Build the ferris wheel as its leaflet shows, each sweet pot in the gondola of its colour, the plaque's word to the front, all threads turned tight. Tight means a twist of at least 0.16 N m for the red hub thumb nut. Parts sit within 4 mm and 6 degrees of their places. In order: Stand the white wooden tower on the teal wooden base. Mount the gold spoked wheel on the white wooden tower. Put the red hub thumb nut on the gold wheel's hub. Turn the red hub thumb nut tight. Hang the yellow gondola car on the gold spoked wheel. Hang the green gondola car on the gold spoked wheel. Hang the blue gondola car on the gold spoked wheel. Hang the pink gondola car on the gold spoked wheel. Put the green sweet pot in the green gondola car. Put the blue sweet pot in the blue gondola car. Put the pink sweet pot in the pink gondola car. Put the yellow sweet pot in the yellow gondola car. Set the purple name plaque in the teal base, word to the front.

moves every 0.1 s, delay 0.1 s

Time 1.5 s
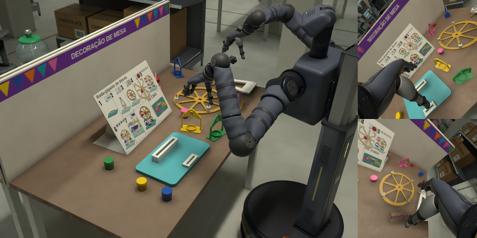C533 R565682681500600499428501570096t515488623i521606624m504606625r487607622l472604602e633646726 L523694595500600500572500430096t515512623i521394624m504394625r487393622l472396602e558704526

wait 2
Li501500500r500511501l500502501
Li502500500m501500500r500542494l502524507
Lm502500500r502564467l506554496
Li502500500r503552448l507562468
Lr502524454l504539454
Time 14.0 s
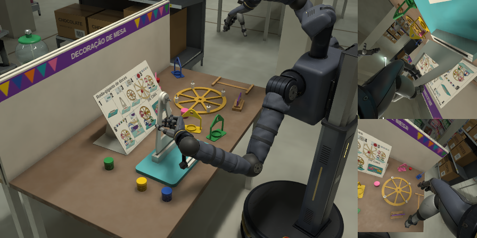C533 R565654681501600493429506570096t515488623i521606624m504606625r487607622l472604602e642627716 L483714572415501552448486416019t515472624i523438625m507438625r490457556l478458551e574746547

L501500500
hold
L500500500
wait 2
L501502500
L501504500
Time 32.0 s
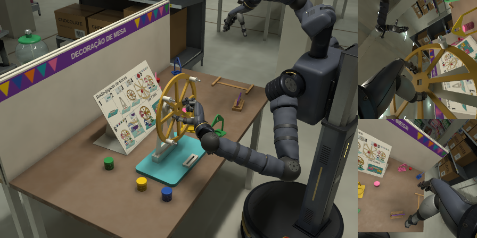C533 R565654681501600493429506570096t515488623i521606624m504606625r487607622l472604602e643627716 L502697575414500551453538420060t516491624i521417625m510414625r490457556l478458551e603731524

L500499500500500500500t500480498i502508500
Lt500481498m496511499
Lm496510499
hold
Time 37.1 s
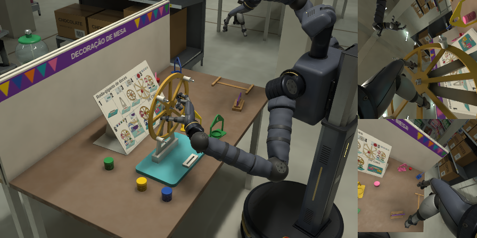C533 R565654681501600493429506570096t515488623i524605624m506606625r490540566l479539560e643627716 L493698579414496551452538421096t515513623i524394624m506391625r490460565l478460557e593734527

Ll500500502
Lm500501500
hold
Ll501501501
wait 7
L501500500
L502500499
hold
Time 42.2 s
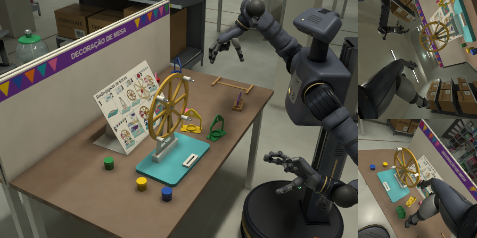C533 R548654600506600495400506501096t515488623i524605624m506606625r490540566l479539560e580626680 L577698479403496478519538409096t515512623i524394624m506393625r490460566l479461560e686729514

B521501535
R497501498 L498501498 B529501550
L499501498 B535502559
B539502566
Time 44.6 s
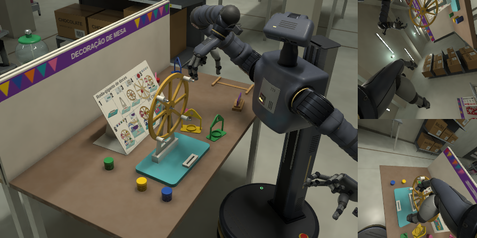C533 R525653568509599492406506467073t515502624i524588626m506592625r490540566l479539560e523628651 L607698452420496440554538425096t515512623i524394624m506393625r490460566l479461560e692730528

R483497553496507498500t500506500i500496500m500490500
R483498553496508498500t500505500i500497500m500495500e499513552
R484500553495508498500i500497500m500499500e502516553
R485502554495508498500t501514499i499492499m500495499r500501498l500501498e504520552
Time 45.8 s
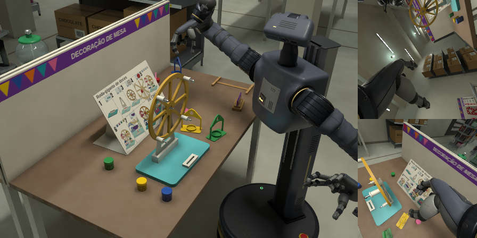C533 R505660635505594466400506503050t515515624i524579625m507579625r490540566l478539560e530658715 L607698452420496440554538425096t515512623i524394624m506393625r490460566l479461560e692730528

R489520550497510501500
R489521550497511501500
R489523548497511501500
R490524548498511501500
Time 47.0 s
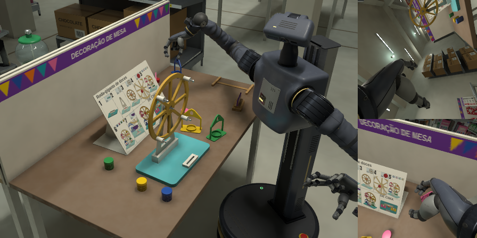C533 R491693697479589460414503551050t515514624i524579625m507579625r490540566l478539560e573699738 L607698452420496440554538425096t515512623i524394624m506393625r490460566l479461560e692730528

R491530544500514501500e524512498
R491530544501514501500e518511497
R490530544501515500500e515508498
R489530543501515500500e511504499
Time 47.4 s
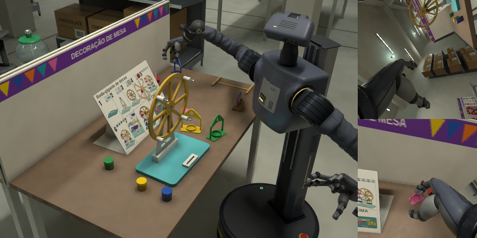C533 R486706717471589465426502567050t515514624i524579625m507579625r490540566l478539560e584705738 L607698452420496440554538425096t515512623i524394624m506393625r490460566l479461560e692730528

R489530543502516500500e507502499
R489530543502517499500e502500500
R488529542502518499500e497497501
R487529541502518498500e491497501
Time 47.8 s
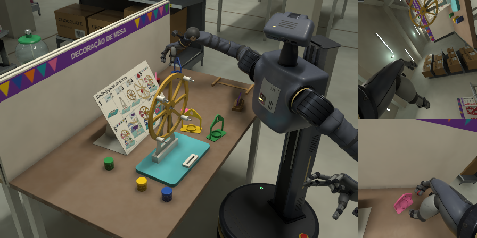C533 R481719736465590475444502583050t515514624i524579625m507579625r490540566l478539560e587706737 L607698452420496440554538425096t515512623i524394624m506393625r490460566l479461560e692730528

R486528539502519497500
R485527536502519497500
R485527531503519496500
R484526525502518496500e471488501
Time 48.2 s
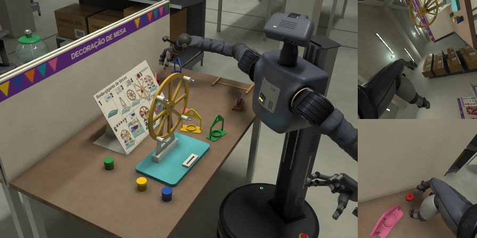C533 R475731753464592487469501595050t515514624i524579625m507579625r490540566l478539560e581703738 L607698452420496440554538425096t515512623i524394624m506393625r490460566l479461560e692730528

R485525518502516496500e471490499
R487523512502514497500e472490498
R490519506501510498500
R493514502500506498500
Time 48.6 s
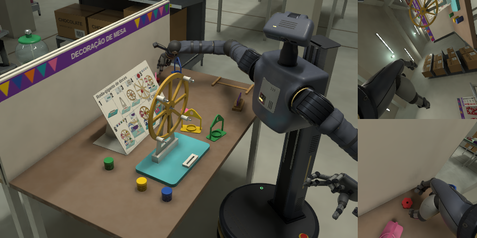C533 R469742761468595497491500600050t515514624i524579625m507579625r490540566l478539560e570698738 L607698452420496440554538425096t515512623i524394624m506393625r490460566l479461560e692730528

R497509501500503498500
R498505500500502499500
hold
hold
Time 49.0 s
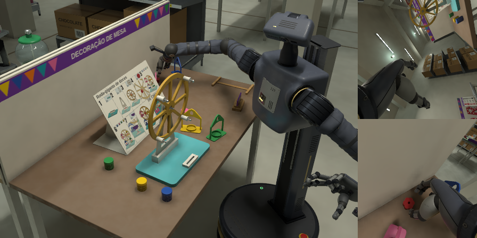C533 R468746761469595498495500600050t515514624i524579625m507579625r490540566l478539560e565695737 L607698452420496440554538425096t515512623i524394624m506393625r490460566l479461560e691730528

R500500500
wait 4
R501499499501504502500
R503498498501508503500
R505497497501512504500e498493501
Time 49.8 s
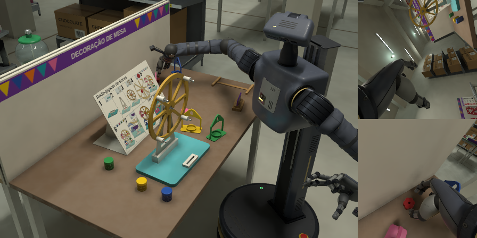C533 R468746761469595498496500600050t515514624i524579625m507579625r490540566l478539560e565695737 L607698452420496440554538425096t515512623i524394624m506393625r490460566l479461560e691730528

R506497497500514504500e496495500
R505498497500514504500e495498499
R502499498500512504500
R501503499501509503500
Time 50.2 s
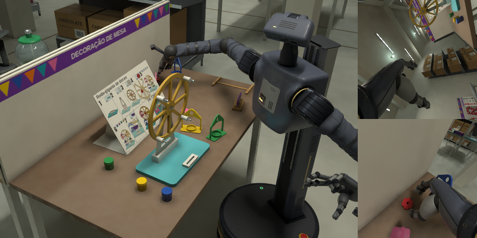C533 R470745760463593506517500599050t515514624i524579625m507579625r490540566l478539560e564694737 L607698452420496440554538425096t515512623i524394624m506393625r490460566l479461560e692730528

R499504500501506502500
R499504500500504501500e493494499
R499503500e496493500
R499502500500501500500
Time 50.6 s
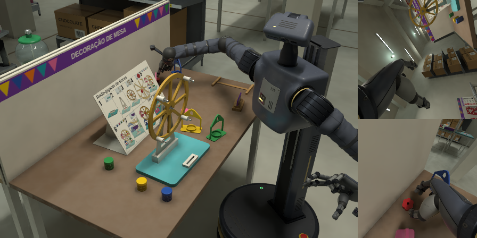C533 R470746760461591511527500596050t515514624i524579625m507579625r490540566l478539560e561692737 L607698452420496440554538425096t515512623i524394624m506393625r490460566l479461560e691730528

hold
hold
hold
R499503500500501500500t500499500i500501500m500501500
R497507500500502500500
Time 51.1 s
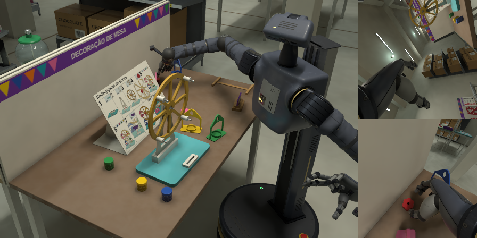C533 R469747760461591511528500596050t515514624i524579625m507579625r490540566l478539560e561691737 L607698452420496440554538425096t515512623i524394624m506393625r490460566l479461560e692731528

R495511501500503500500
R494515501
R493516501500502500500
R494515502e485491496
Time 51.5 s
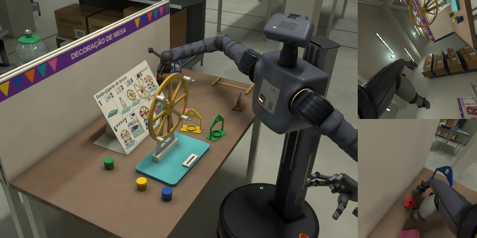C533 R467751760461591513531500595052t515514624i524580625m507580625r490540566l478539560e556689735 L607698452420496440554538425096t515512623i524394624m506393625r490460566l479461560e692731528

R495512502
R497509501
R498505501
R499503500
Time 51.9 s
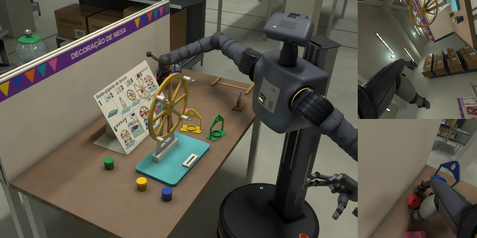C533 R465757761461591513532500595052t515514624i524580625m507580625r490540566l478539560e551687734 L607698452420496440554538425096t515512623i524394624m506393625r490460566l479461560e691730528

hold
R500500500
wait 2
R500500500
hold
Rt500509500i500492500m500492500
Rt500512500i500488500m500488500
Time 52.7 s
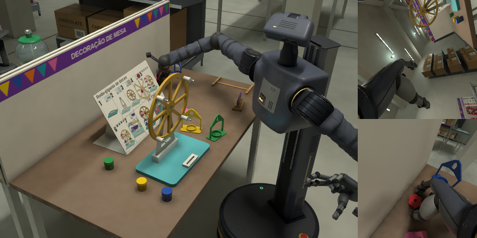C533 R465758761461591513532500595052t515514624i524580625m507580625r490540566l478539560e551686733 L607698452420496440554538425096t515512623i524394624m506393625r490460566l479461560e692730528

Rt500512500i500488500m500488500
Rt500503500i500498500m500499500
Rt501510498i499497499m500498499r500500498l501500498
Rt502518495i499494497m499495497r500500497
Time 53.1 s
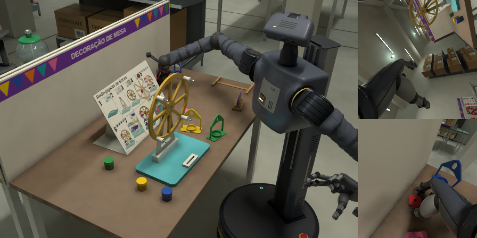C533 R465758761461591513532500595035t515521625i524571626m507571626r490540566l478539560e551686733 L607698452420496440554538425096t515512623i524394624m506393625r490460566l479461560e692730528

Rt502519495i499491498m499492497l501500497
Rt501519495i499488497m499489497r500500497
R500494500r500500497l501500497
R500485500m500490497
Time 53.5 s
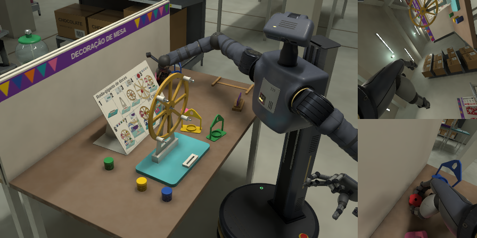C533 R465758761461591513532500595033t516524624i524572625m506572625r490540563l479539557e551686733 L607698452420496440554538425096t515512623i524394624m506393625r490460566l479461560e692730528

R500478500r500500497l500500498
R500475500l500500498
R505476500499500498500
R513479499499499495500r500501497l500501498
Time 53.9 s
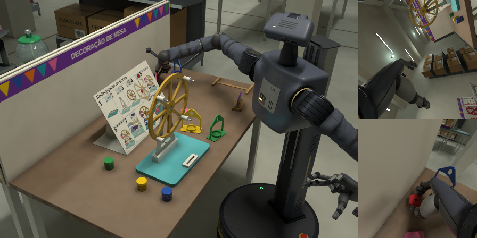C533 R465749761461591513532500595032t515524624i524571625m506571625r490540560l479539554e553687735 L607698452420496440554538425096t515512623i524394624m506393625r490460566l479461560e691730528

R522485491499497495500
R530493478498497496500
R529500465498498500500
R520505454498499504500r499501499l500501499e518505504
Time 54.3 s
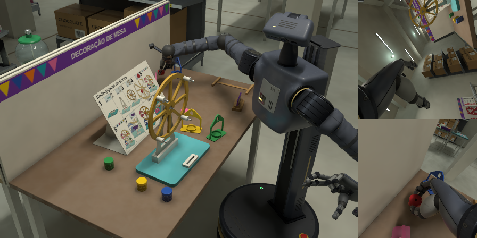C533 R474743756467594510529500596032t515524624i524571625m506571625r490541557l479540552e562689737 L607698452420496440554538425096t515512623i524394624m506393625r490460566l479461560e691730528

R512507452498500506500e507506501
R507507457498500506500
R505506466498500504500r500502499
R504505476498500502500
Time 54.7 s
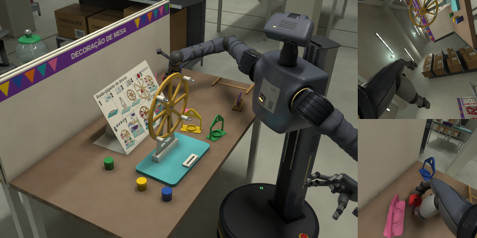C533 R480745737460591508528504596032t515524624i524571625m506571625r490542556l478541551e566691738 L607698452420496440554538425096t515512623i524394624m506393625r490460566l479461560e692730528

R503503485499500501500
R502502491
R501501495
R500500498
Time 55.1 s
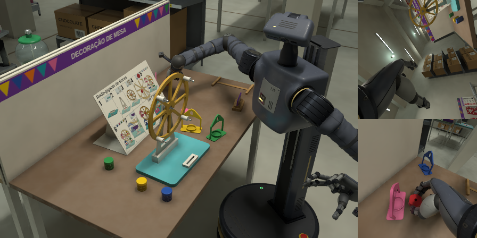C533 R482746730458590507528506596032t515524624i524571625m506571625r490543556l478541551e565690738 L607698452420496440554538425096t515512623i524394624m506393625r490460566l479461560e692730528

hold
hold
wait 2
B500500497
B500500489
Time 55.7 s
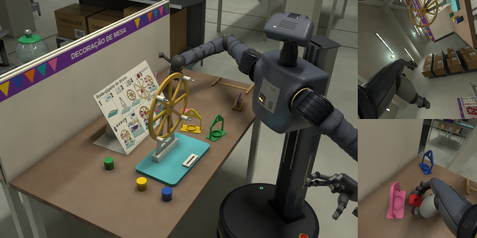C533 R482746729458590507528506596032t515524624i524571625m506571625r490543556l478541551e565690738 L607698452420496440554538425096t515512623i524394624m506393625r490460566l479461560e691730528

B500500475
R501500501500501501500 L499500500 B500500460
B500500447
R502500501 L499499501 B500500438
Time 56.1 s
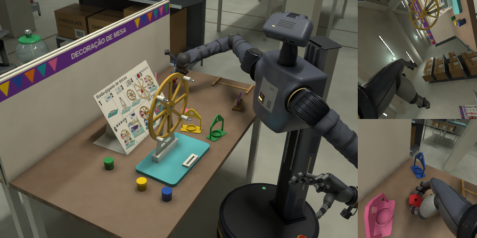C533 R490746739458590510535506593032t515524624i524571625m506571625r490543556l478541551e573690742 L596698454416496446549538422096t515512623i524394624m506393625r490460566l479461560e686730523

B500500431
L499500500 B500500428
R500500501 B501500427
B501500430
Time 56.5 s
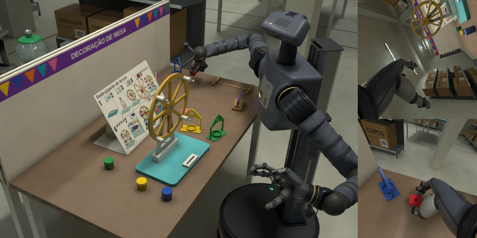C533 R519746763461590518553506584032t515524624i524571625m506571625r490543556l478541551e601690749 L564698463407496464532538413096t515512623i524394624m506393625r490460566l479461560e666730513

B501500435
R500500499 B501500443
L501500500 B501500455
R499500499 B501500468
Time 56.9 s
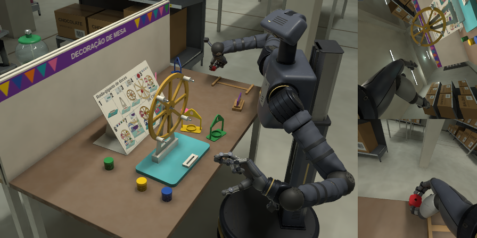C533 R553746782465590526570507571032t515524624i524571625m506571625r490543556l478541551e628690750 L533698478401496484513538408096t515512623i524394624m506393625r490460566l479461560e646730506

L501500499 B501500483
R498499500t500519495i498489498m501491497l500501500 L501500499 B499500492
R498499499 L502500499 B493500489
L502500499 B485501477
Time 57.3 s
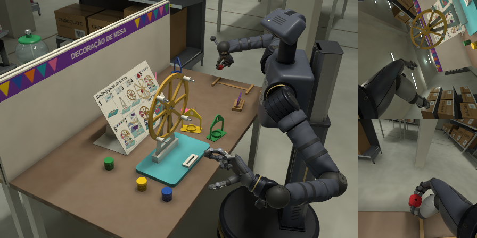C533 R561746785467590528573506568032t515524624i524571625m506571625r490543556l478541551e637690750 L527698483401496489509538408096t515512623i524394624m506393625r490460566l479461560e639730505

R504500500 L502499500 B477501466
B469501459
R502499500 L501499500 B462501452
L500500500 B457502441
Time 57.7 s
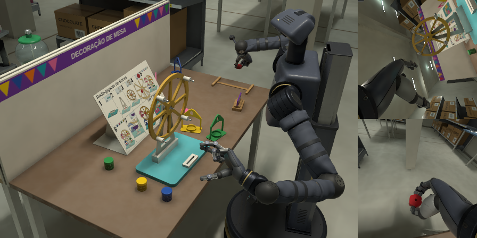C533 R596747789471590532582506557033t514524624i524571625m507571625r490543556l478542551e662690746 L522698494400496502497538407096t515512623i524394624m506393625r490460566l479461560e636730502

R502499500 B454502433
B452503430
B451503428
B452503428
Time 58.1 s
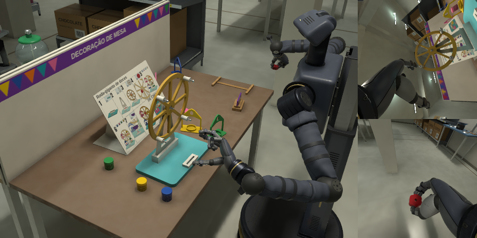C533 R654747786478590537592506538033t514524624i524571625m507571625r490543556l478542551e707690730 L519698514403496523477538410096t515512623i524394624m506393625r490460566l479461560e632730497

Rt503519495 B454502432
B458502437
B463502444
B469501452
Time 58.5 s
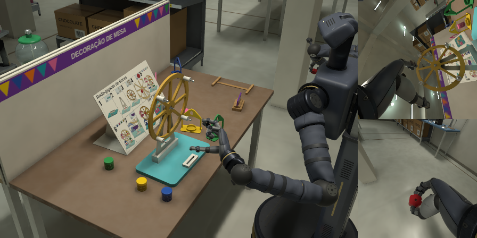C533 R708746771486590541598507519033t515524624i524571625m507571625r490543556l478542551e750690705 L520698533410496543459538417096t515512623i524394624m506393625r490460566l479461560e627730493

B476501465
R498500501 L499501500 B484500477
R497500501 L499501500 B493500489
L499501499
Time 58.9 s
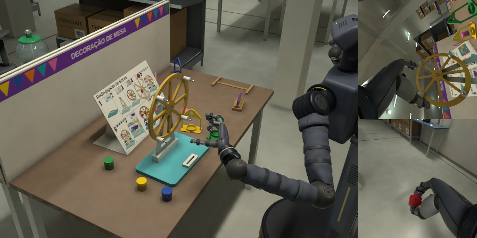C533 R732746761490590543599507510033t515524624i524571625m507571625r490543556l478542551e770690687 L522698540414496551451538421096t515512623i524394624m506393625r490460566l479461560e624730491

R497501501
hold
hold
hold
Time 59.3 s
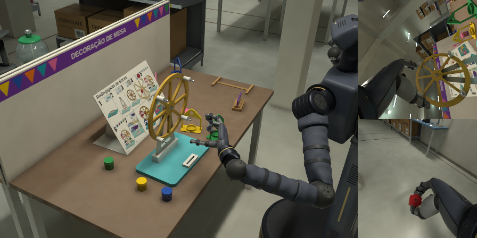C533 R731746761490590542599506509033t515524624i524571625m507571625r490543556l478542551e770690688 L522698540414496551451538421096t515512623i524394624m506393625r490460566l479461560e624730491

hold
hold
hold
hold
R498500499
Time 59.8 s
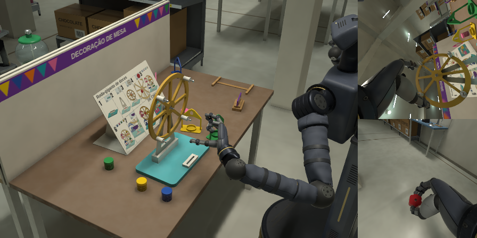C533 R731746761490590542599506509033t515524624i524571625m507571625r490543556l478542551e771690687 L522698541414496551451538421096t515512623i524394624m506393625r490460566l479461560e624730491

R489500497500498500500
R477499494500495500500
R465499491500493501500
R456498488500491501500
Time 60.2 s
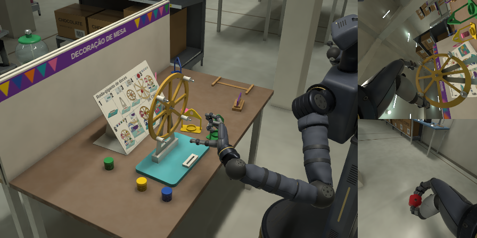C533 R727746759489590542599506512033t515524624i524571625m507571625r490543556l478542551e769689689 L522698541414496551451538421096t515512623i524394624m506393625r490460566l479461560e624730491

R450498487500489501500
R448498486500488502500
R447498486500488502500
R447498486500488501500
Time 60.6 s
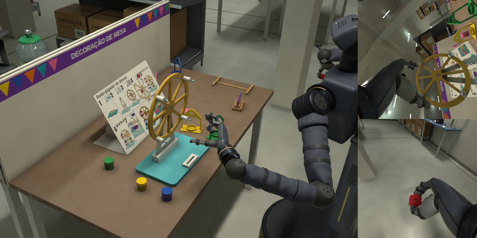C533 R708746754482590540596508525033t515524624i524571625m507571625r490543556l478542551e762686698 L522698541414496551451538421096t515512623i524394624m506393625r490460566l479461560e624730491

R447498487500487501500
R448498487500487502500e469490523 Le500500500
R448498487499486502500
R447497487500486501500
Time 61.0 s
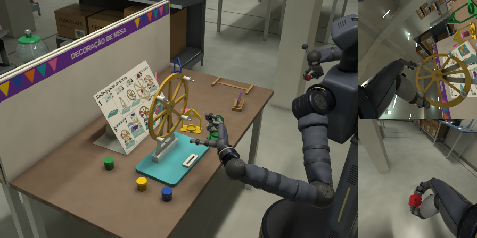C533 R682745747472589536589510545033t515524624i524571625m507571625r490543556l478542551e749682708 L522698541414496551451538421096t515512623i524394624m506393625r490460566l479461560e624730491

R447499487500486500500
R447499488500486501500
R448499488499486501500e458491514
R447498487499487501500
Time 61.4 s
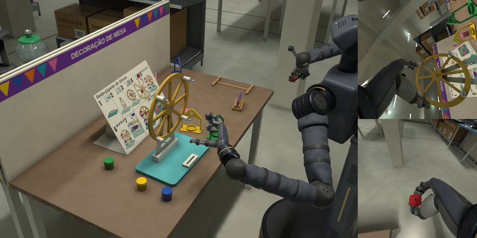C533 R659744741465589529578510562033t515524624i524571625m507571625r490543556l478542551e732679717 L522698541414496551451538421096t515512623i524394624m506393625r490460566l479461560e624730491

R447498487500487500500
R447499487500486500500
R447499487500486500500
R448499487500486500500
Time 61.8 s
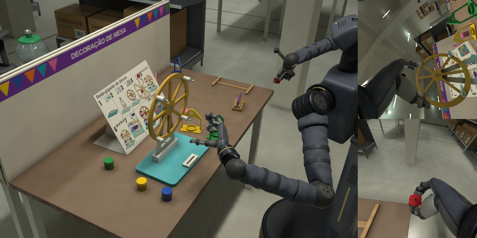C533 R636744735460589521564511576033t515524624i524571625m507571625r490543556l478542551e713676721 L522698541414496551451538421096t515512623i524394624m506393625r490460566l479461560e624730491

R447499487500486500500
R447499486500487500500e457495497
R447499486501487500500e457498495
R447499486501487500500e458501493
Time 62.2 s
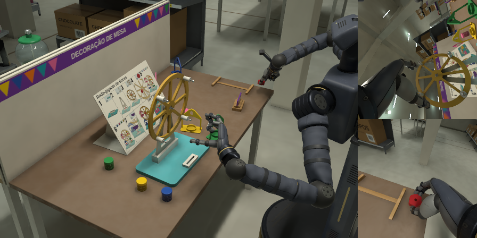C533 R613744729457589512547511588033t515524624i524571625m507571625r490543556l478542551e694675721 L522698541414496551451538421096t515512623i524394624m506393625r490460566l479461560e624730491

R448500485501487500500e459502491
R448500485501487500500e461501489
R447500485501487499500
R447500484501488499500
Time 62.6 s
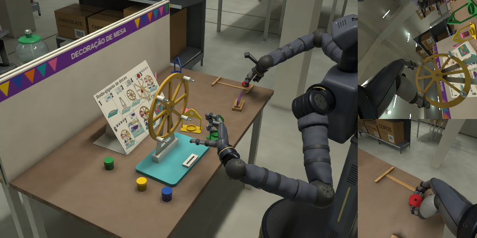C533 R590744722456590505529509595033t515524624i524571625m507571625r490543556l478542551e677675717 L522698541414496551451538421096t515512623i524394624m506393625r490460566l479461560e624730491

R448500483502488500500
R448500483502488500500
R448500483502488499500
R448502482502488499500
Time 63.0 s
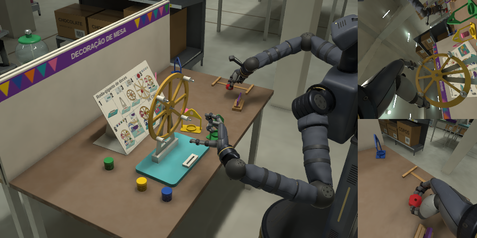C533 R567744714457590499511507599033t515524624i524571625m507571625r490543556l478542551e660678709 L522698541414496551451538421096t515512623i524394624m506393625r490460566l479461560e624730491

R449503481503489500500
R451504481503489500500
R457505483503489500500
R465506486503491500500e478520473
